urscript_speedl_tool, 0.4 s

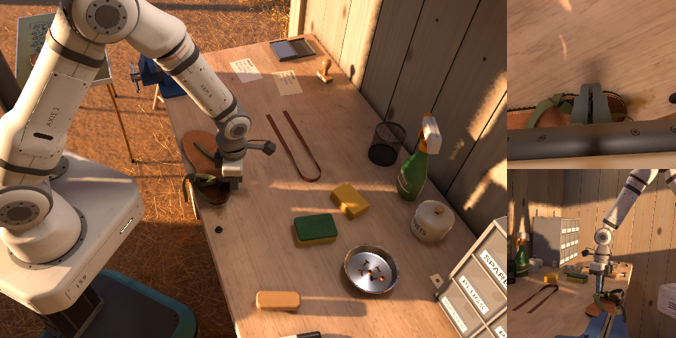R -46 838 667, -1 100 0, -1 0 -100, 3. Camera 1748, 0 76 65, 100 0 0

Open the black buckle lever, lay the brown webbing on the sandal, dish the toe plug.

speedl(in_tool([0.000, 0.000, 0.000, 0.00, 0.00, 0.00]), a=5)
rq_move(223)
